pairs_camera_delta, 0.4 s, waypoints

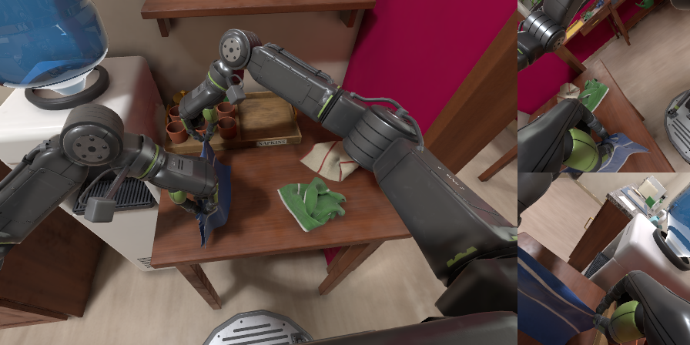R -135 -88 591, 0 61 79, -99 10 -8, 0, tips 17 38 123, 18 53 124, 6 45 63, -10 43 56, -22 42 51. L -108 72 470, 0 62 79, -99 11 -8, 0, tips 15 -38 123, 17 -53 124, 6 -45 63, -10 -43 56, -22 -42 51. Base. Head -8 52. Camera 535, 0 -61 -79

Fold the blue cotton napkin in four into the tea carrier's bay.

R: position x=-10 y=-17 z=-25 thumb thumb_x=+0 thumb_y=+16 thumb_z=-6 index index_x=+1 index_y=-15 index_z=-7 middle middle_x=+0 middle_y=+0 middle_z=+0 ring ring_x=+0 ring_y=+0 ring_z=+0 little little_x=+1 little_y=+0 little_z=+1 | L: position x=-10 y=-18 z=-25 rotation rx=-0.1 ry=+0.0 rz=+0.0 thumb thumb_x=+3 thumb_y=-16 thumb_z=-6 index index_x=+3 index_y=+13 index_z=-6 middle middle_x=+0 middle_y=+0 middle_z=+0 ring ring_x=+0 ring_y=+0 ring_z=+0 little little_x=+0 little_y=+0 little_z=+0 | base forward=+0 left=+0 turn_left=+0.0 | head pan=-0.1 tilt=-0.1
